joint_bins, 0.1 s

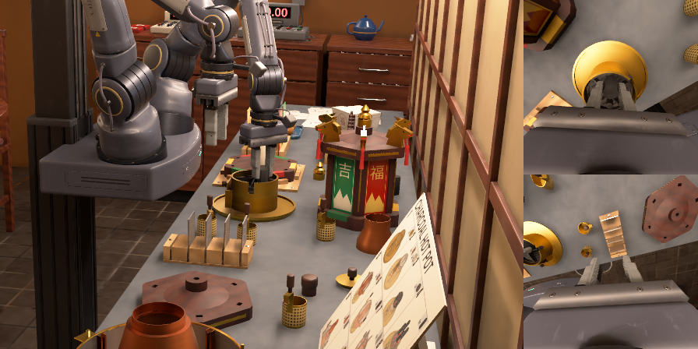R joints 18 -7 1 122 -22 60 4, 292 -338 261, 0 0 -100, -18 -98 0, 44. L joints -35 50 3 110 -32 37 20, 350 -30 103, 0 1 -100, -72 -70 0, 28. Torso joints 529. Base. Camera 579 -1893 651, -12 95 -28, 99 13 4

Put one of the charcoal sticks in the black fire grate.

128 128 128 128 128 128 128 103 128 128 128 128 128 128 128 106 128 128 128 128
